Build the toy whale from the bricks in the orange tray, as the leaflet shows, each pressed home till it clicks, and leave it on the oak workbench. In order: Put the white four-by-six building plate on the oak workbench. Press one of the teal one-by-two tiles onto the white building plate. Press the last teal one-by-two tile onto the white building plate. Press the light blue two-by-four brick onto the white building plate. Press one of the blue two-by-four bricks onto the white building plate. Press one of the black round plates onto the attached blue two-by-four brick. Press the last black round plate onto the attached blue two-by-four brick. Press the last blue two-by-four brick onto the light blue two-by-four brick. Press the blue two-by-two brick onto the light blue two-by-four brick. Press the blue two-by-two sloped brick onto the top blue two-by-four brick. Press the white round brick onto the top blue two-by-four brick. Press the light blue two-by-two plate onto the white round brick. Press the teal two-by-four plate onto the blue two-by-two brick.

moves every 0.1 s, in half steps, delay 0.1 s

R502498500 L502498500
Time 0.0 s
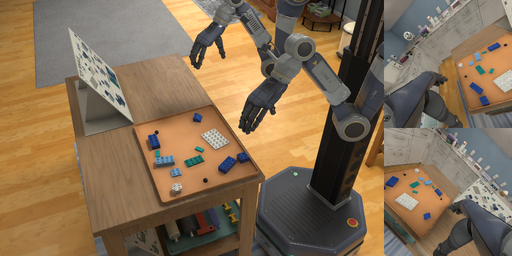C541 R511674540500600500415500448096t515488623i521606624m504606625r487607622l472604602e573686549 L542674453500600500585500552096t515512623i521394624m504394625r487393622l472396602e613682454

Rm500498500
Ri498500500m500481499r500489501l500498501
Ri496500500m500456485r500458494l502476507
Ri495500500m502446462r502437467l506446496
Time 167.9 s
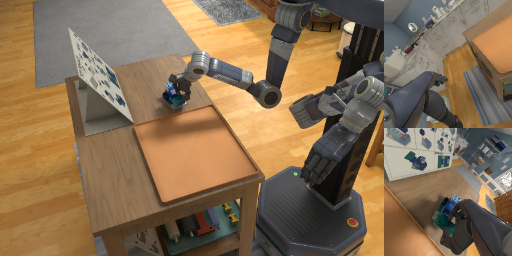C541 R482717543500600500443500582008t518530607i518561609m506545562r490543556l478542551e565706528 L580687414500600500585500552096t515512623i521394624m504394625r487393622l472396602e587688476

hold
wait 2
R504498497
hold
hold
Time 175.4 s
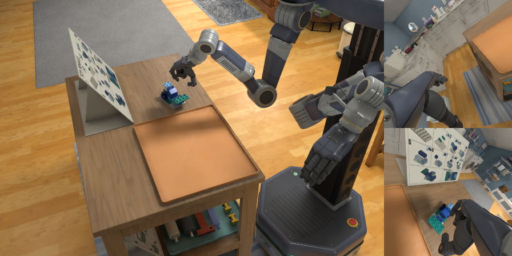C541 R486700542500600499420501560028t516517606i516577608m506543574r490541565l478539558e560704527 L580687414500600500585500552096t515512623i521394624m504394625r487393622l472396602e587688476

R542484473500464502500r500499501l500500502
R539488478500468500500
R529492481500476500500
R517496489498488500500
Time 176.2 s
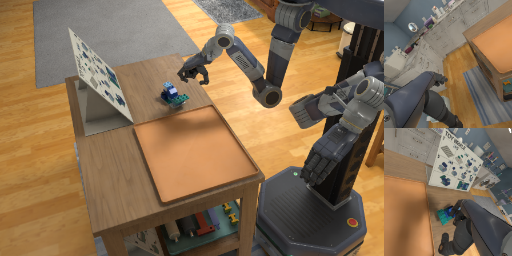C541 R495696535500600500406500535028t516517606i516577608m506543574r490540566l478539560e565707530 L580687414500600500585500552096t515512623i521394624m504394625r487393622l472396602e587688476

hold
hold
hold
hold
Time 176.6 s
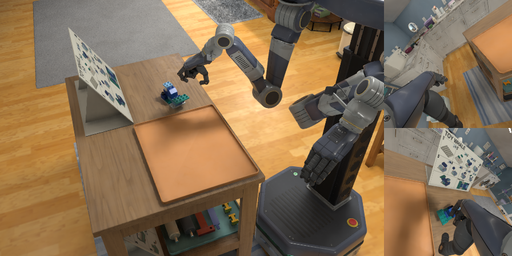C541 R495696535500600500406500535028t516517606i516577608m506543574r490540566l478539560e565707530 L580687414500600500585500552096t515512623i521394624m504394625r487393622l472396602e587688476

hold
hold
hold
hold
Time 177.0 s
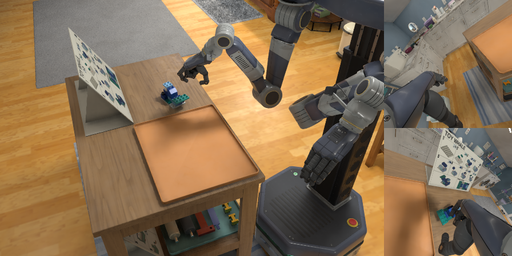C541 R495696535500600500406500535028t516517606i516577608m506543574r490540566l478539560e565707530 L580687414500600500585500552096t515512623i521394624m504394625r487393622l472396602e587688476

done
